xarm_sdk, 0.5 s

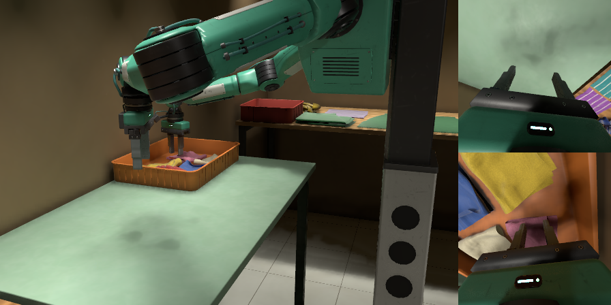R 725 -294 47, 0 1 -100, 97 -25 0, 36. L 481 328 201, 0 0 -100, -35 94 0, 80. Base. Camera -94 1211 489, 36 -90 -26, -93 -37 -1
right.set_servo_cartesian([725.2, -293.7, 46.9, 179.9, -0.4, 75.7])
right.set_gripper_position(279)
left.set_servo_cartesian([481.0, 328.0, 201.2, -179.8, 0.2, -159.8])
left.set_gripper_position(615)
base.move(0.0, 0.0, 0.0)

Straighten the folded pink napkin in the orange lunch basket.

right.set_servo_cartesian([725.5, -293.5, 71.4, 179.9, -0.5, 75.7])
left.set_servo_cartesian([481.1, 328.0, 201.1, -179.9, 0.1, -159.8])
base.move(0.2, -0.1, 0.0)
